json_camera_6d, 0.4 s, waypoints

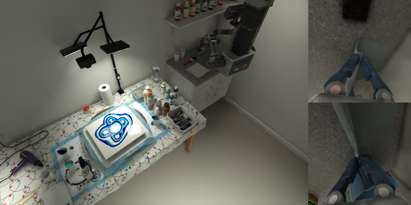R 724 -744 2248, 0 35 94, -57 -77 29, 2. L 570 -656 2180, -8 41 91, -57 -77 29, 2. Base. Camera 1452, -3 -65 -76
{"right": {"position": [0.724, -0.744, 2.248], "rotation": [-0.819, 0.538, -0.198, -0.573, -0.768, 0.285], "gripper": 0.002}, "left": {"position": [0.570, -0.656, 2.180], "rotation": [-0.816, 0.499, -0.292, -0.573, -0.766, 0.292], "gripper": 0.002}, "base": [0.000, 0.000, 0.000]}

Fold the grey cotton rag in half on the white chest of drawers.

{"right": {"position": [0.708, -0.776, 2.244], "rotation": [-0.827, 0.530, -0.188, -0.558, -0.816, 0.152], "gripper": 0.000}, "left": {"position": [0.552, -0.688, 2.177], "rotation": [-0.820, 0.510, -0.260, -0.558, -0.815, 0.159], "gripper": 0.000}, "base": [0.000, 0.000, 0.000]}
